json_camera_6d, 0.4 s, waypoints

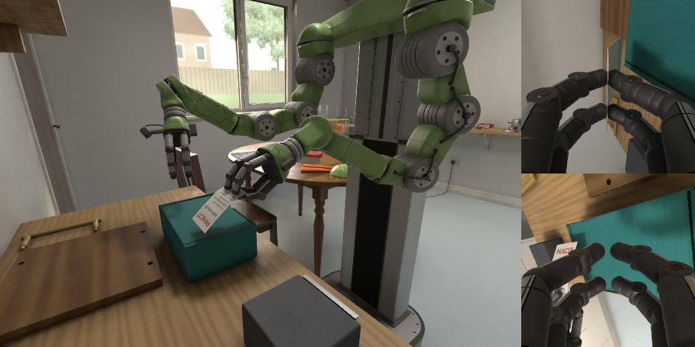R -203 -5 626, 20 92 -34, -19 38 90, 4, tips 19 -10 147, 18 10 147, -18 10 147, -18 -10 147. L -54 35 527, -76 53 -37, 35 82 46, 0, tips 19 5 145, 18 -7 146, -18 -6 146, -18 5 145. Base. Camera 352, -4 -96 -28
{"right": {"position": [-0.203, -0.005, 0.626], "rotation": [-0.961, 0.113, -0.254, -0.194, 0.381, 0.904], "gripper": 0.004, "thumb": [0.019, -0.010, 0.147], "index": [0.018, 0.010, 0.147], "middle": [-0.018, 0.010, 0.147], "ring": [-0.018, -0.010, 0.147]}, "left": {"position": [-0.054, 0.035, 0.527], "rotation": [-0.545, -0.218, 0.810, 0.352, 0.817, 0.457], "gripper": 0.000, "thumb": [0.019, 0.005, 0.145], "index": [0.018, -0.007, 0.146], "middle": [-0.018, -0.006, 0.146], "ring": [-0.018, 0.005, 0.145]}, "base": [0.000, 0.000, 0.000]}

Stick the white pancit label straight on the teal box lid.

{"right": {"position": [-0.204, -0.005, 0.626], "rotation": [-0.961, 0.113, -0.254, -0.194, 0.382, 0.904], "gripper": 0.004, "thumb": [0.019, -0.010, 0.147], "index": [0.018, 0.010, 0.147], "middle": [-0.018, 0.011, 0.147], "ring": [-0.018, -0.011, 0.147]}, "left": {"position": [-0.109, 0.029, 0.605], "rotation": [-0.540, -0.222, 0.812, 0.353, 0.816, 0.458], "gripper": 0.000, "thumb": [0.019, -0.001, 0.142], "index": [0.018, 0.005, 0.141], "middle": [-0.018, 0.005, 0.141], "ring": [-0.018, -0.004, 0.141]}, "base": [0.000, 0.000, 0.000]}
